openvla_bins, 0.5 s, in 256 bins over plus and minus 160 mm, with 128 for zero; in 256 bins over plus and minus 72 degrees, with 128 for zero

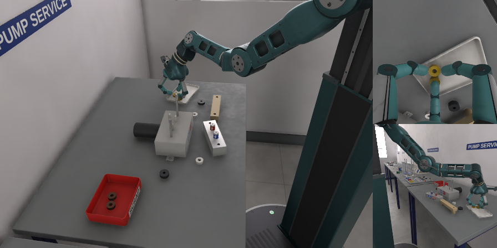R -42 -123 1241, -1 74 67, 100 -5 7, 30, tips 0 -23 137, 20 11 137, -20 12 137. Base. Camera 687, -3 -78 -62

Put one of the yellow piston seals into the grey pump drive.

138 136 115 122 131 125 52 128 128 128 128 128 128 128 128 127 128 128 128
